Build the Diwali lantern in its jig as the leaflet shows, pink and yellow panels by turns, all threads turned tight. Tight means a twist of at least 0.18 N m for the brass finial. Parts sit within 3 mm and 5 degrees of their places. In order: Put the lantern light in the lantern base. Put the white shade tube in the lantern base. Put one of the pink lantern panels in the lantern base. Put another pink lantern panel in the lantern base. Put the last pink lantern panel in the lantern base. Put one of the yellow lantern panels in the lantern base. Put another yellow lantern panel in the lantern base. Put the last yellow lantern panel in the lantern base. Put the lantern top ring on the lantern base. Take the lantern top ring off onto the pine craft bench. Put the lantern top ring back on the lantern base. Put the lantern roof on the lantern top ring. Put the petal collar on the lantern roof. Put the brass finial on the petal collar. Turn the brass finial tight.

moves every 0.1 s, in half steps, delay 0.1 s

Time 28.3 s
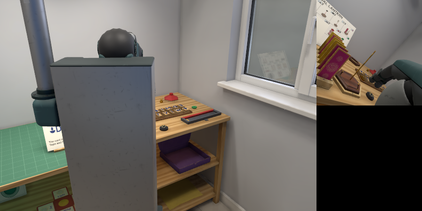C522 R467644510498588547505453588096t515488623i521606624m504606625e471547522

hold
Rm500498500
Ri498500500m500481499
Ri496500500m500456485
Ri495500500m501445462
Rm502458456
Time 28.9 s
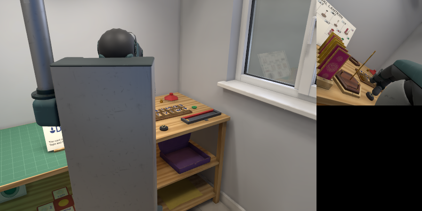C522 R467644510498588547505453588086t515488623i518605624m504573618e471547522

Ri498500500m502482468
hold
Rm500499493
Rt500501500i499499500
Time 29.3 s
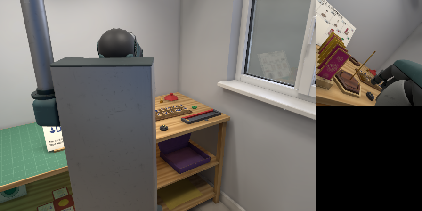C522 R467644510498588547505453588072t515488623i516605624m506544578e471547522

R504502513499504503500t500511501i499489501
R512506537496508506500t500514501m500500499
R521510565493514512500t500507502i500494502m500500499
R532512587490520516500t500517501i501483501m501500497
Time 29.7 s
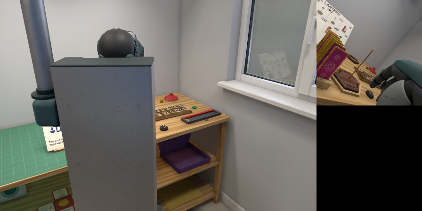C522 R468645514497589546510454588055t515499624i515595625m506543575e472545523

R541514596489522519500t500507501i501492501m500500499
R547516599487524520500t501519499i501482499m500500498
R552516599487524520500t502526496i502476496m500500497
R558514599489526519500t500500499i500500499m500500501
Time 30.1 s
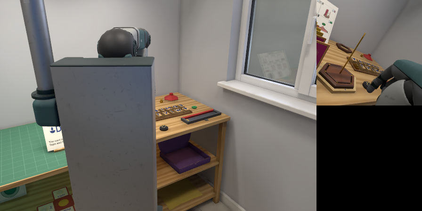C522 R478649536490591540532465588025t516519625i516574626m506544572e482529523

R564514593489526519500t499485500i499516500
R568516591491526518500m500500503
R571516590491526518500
R574514586491526518500
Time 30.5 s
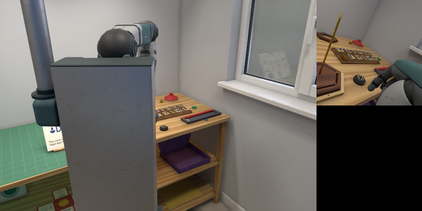C522 R489652553485592536550475583045t515506625i515589626m506543574e488525522

R579514583491526518500
R583516577493526517500
R587516575493526517500
R589516572493526517500
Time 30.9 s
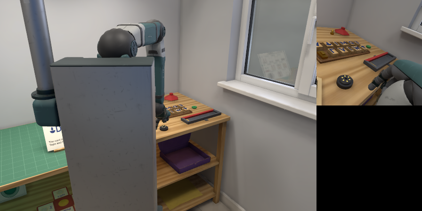C522 R504655570479591535567487574048t515504625i515590626m506543574e495524520

R588516566495524516500
R587522558495524513500
R568532542496518511500
R540540522498510505500
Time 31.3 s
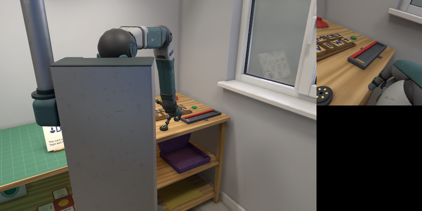C522 R521659583474590535579499561048t515504625i515590626m506543574e502529518

R519534506
R508518498500502500500
R504504498
hold
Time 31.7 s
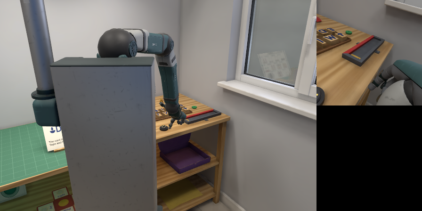C522 R524665585474590535581500559048t515504625i515590626m506543574e504537517

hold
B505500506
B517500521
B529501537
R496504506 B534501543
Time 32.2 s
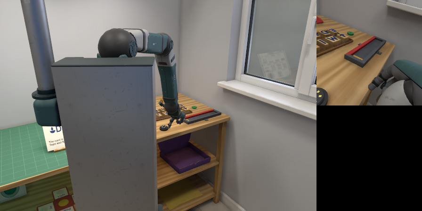C522 R521664588473590535580500561048t515504625i515590626m506543574e502537520

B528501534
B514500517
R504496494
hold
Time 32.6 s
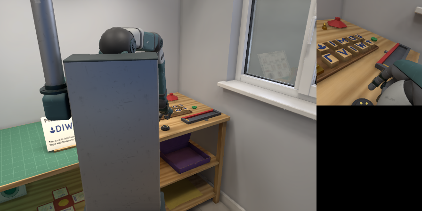C522 R505665604470590532573501568048t515504625i515590626m506543574e493537533

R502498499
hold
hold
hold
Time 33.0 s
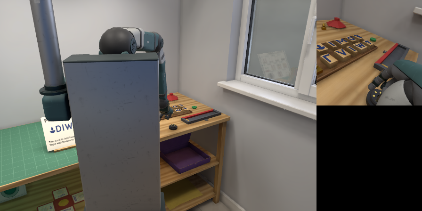C522 R506665603470590532574500568048t515504625i515590626m506543574e493537533

hold
hold
R504502503
R517510507500502500500
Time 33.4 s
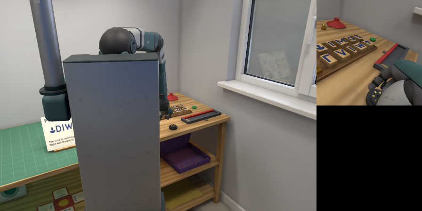C522 R506665603470590532574500568048t515504625i515590626m506543574e493537533

R535522516500506500500
R553536525500508500500
R563542529500510500500
R561542523500508500500
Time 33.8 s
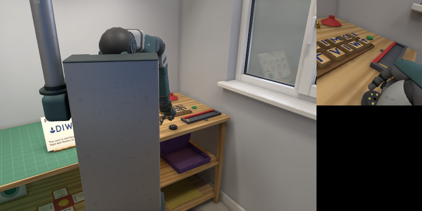C522 R514670607471590533576501565048t515504625i515590626m506543574e496547530

R548538516502506499500
R530536507
R514534502
R504522500
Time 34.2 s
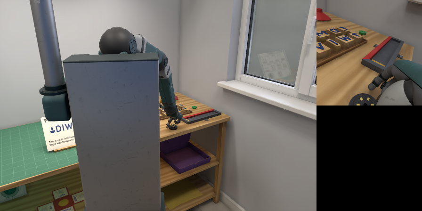C522 R522677610473590534579500562048t515504625i515590626m506543574e498558526

R502508499500500500500
hold
Rt500505500i500495500m500500499
Rt500511500i501489500m500500497
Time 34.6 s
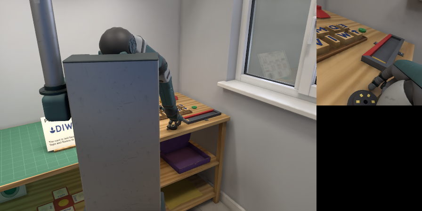C522 R522679610473590534579500562048t516503625i515590626m506543574e497561525

Rt500518499i501482499
Rt500520498i501481498m500500497
Rt500521497i501481497m500500497
Rt500521497i501481497m500500497
Rm500500497
